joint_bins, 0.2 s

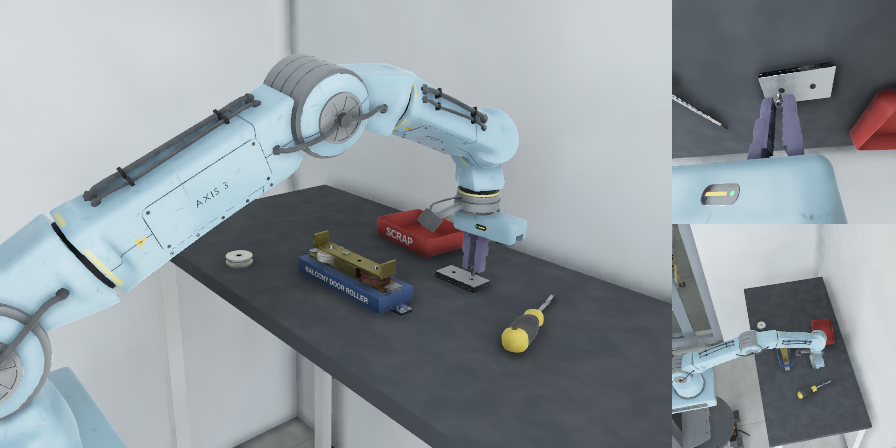R joints 8 57 11 55 -33 82 -25, 734 -36 41, 0 1 -100, -6 100 1, 10. Torso joints 432. Base. Camera 9 -577 412, 60 73 -33, 77 -63 1

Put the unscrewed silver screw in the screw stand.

128 128 128 130 129 125 130 0 128 128 128 128
